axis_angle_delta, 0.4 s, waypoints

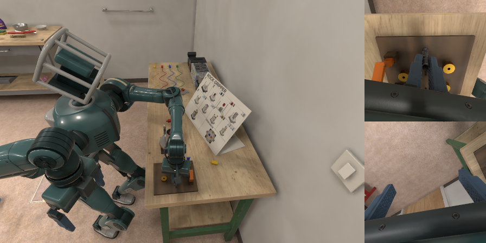R 317 -361 333, 0 0 -100, 0 100 0, 110. L 464 -71 66, -1 1 -100, -99 -16 0, 12. Base. Camera 606 -522 820, -20 73 -66, 96 29 3

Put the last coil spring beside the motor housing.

right position: 0.0 0.0 0.0
left position: -0.3 0.5 3.2; gripper: 0.7
base: 0.0 0.0 0.0
